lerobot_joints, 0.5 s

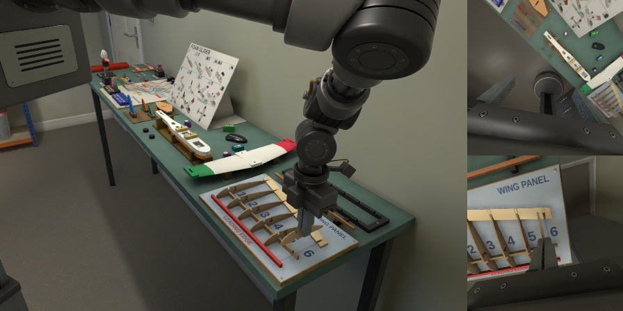R joints 58 78 -102 105 -49 -17 142, 310 -527 65, 0 0 -100, -50 -86 0, 2. L joints 123 11 -129 70 -72 41 144, 623 201 454, 0 0 -100, 0 -100 0, 110. Torso joints 940. Base. Camera -276 -668 548, 78 42 -46, 47 -88 0
{"right_j1.pos": 58.1, "right_j2.pos": 77.9, "right_j3.pos": -101.9, "right_j4.pos": 105.0, "right_j5.pos": -48.9, "right_j6.pos": -16.6, "right_j7.pos": 141.8, "right_grip.pos": 2, "left_j1.pos": 123.0, "left_j2.pos": 10.8, "left_j3.pos": -129.1, "left_j4.pos": 69.6, "left_j5.pos": -71.9, "left_j6.pos": 41.2, "left_j7.pos": 144.1, "left_grip.pos": 100, "t1.pos": 940.0, "forward.pos": 0.0, "left.pos": 0.0, "turn_left.pos": 0.0}

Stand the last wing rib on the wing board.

{"right_j1.pos": 54.8, "right_j2.pos": 77.6, "right_j3.pos": -102.9, "right_j4.pos": 103.6, "right_j5.pos": -44.3, "right_j6.pos": -17.1, "right_j7.pos": 139.9, "right_grip.pos": 0, "left_j1.pos": 123.1, "left_j2.pos": 11.0, "left_j3.pos": -129.0, "left_j4.pos": 70.0, "left_j5.pos": -71.9, "left_j6.pos": 41.1, "left_j7.pos": 144.2, "left_grip.pos": 100, "t1.pos": 940.0, "forward.pos": -0.2, "left.pos": 0.0, "turn_left.pos": 0.0}
